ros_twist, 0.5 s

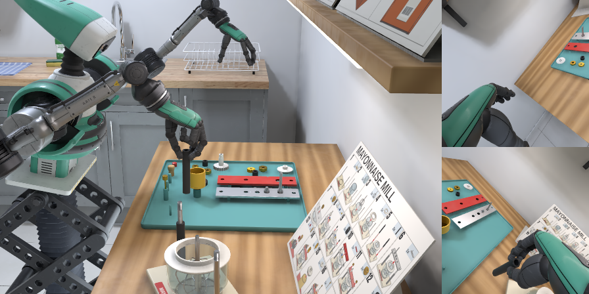R 437 -362 224, 1 1 -100, 97 24 1, 8, tips 15 35 124, 23 58 126, 5 59 125, -10 43 56, -22 42 51. L 529 395 293, 0 1 -100, -94 34 1, 96, tips 15 12 123, 21 -106 124, 4 -106 125, -13 -107 122, -28 -104 102. Base. Camera 575 -1439 640, -5 94 -35, 100 5 0

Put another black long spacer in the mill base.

right_twist: {linear: {x: 0.063, y: -0.226, z: 0.042}, angular: {x: 0.00, y: -0.01, z: -0.82}}
right_gripper: {position: 0.000}
right_thumb: {thumb_x: 0.000, thumb_y: 0.000, thumb_z: 0.000}
right_index: {index_x: 0.000, index_y: 0.000, index_z: 0.000}
right_middle: {middle_x: 0.000, middle_y: 0.000, middle_z: 0.000}
right_ring: {ring_x: 0.000, ring_y: 0.000, ring_z: 0.000}
right_little: {little_x: 0.000, little_y: 0.000, little_z: 0.000}
left_twist: {linear: {x: 0.000, y: 0.000, z: 0.000}, angular: {x: 0.00, y: 0.00, z: 0.00}}
left_gripper: {position: 0.096}
left_thumb: {thumb_x: 0.000, thumb_y: 0.000, thumb_z: 0.000}
left_index: {index_x: 0.000, index_y: 0.000, index_z: 0.000}
left_middle: {middle_x: 0.000, middle_y: 0.000, middle_z: 0.000}
left_ring: {ring_x: 0.000, ring_y: 0.000, ring_z: 0.000}
left_little: {little_x: 0.000, little_y: 0.000, little_z: 0.000}
cmd_vel: {linear: {x: 0.000, y: 0.000}, angular: {z: 0.000}}
